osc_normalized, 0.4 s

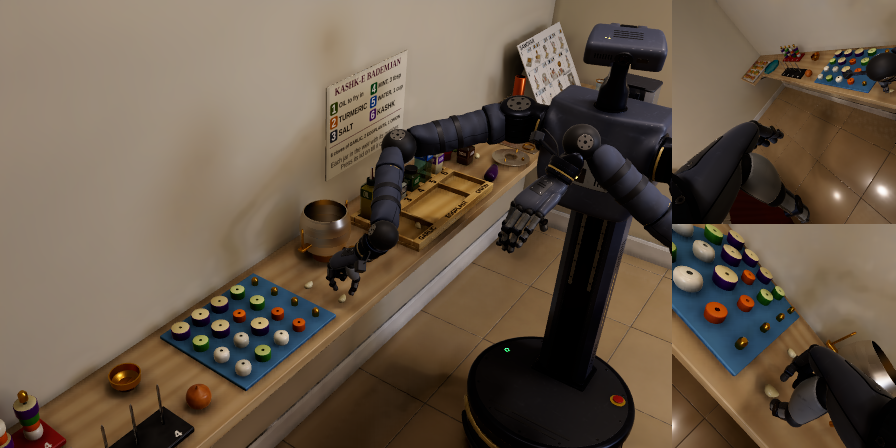R 586 -420 43, -9 -2 -100, 22 -97 0, 17, tips 15 24 125, 15 69 126, 6 43 74, -10 40 66, -21 39 59. L 545 15 367, 0 0 -100, -93 37 0, 96, tips 15 12 123, 21 -106 124, 4 -106 125, -13 -107 122, -28 -104 102. Base. Camera 1805 468 1192, -68 -51 -53, -61 80 1

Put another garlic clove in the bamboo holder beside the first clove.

[0.001, -0.001, -0.159, -0.010, -0.009, -0.014, 0.64, 0.000, 0.000, 0.000, 0.000, 0.000, 0.000, 0.000, 0.000, 0.000, 0.000, 0.000, 0.000, 0.000, 0.000, 0.000, 0.000, 0.000, 0.000, 0.000, 0.000, 0.000, -1.00, 0.000, 0.000, 0.000, 0.000, 0.000, 0.000, 0.000, 0.000, 0.000, 0.000, 0.000, 0.000, 0.000, 0.000, 0.000, 0.000, 0.000, 0.000]
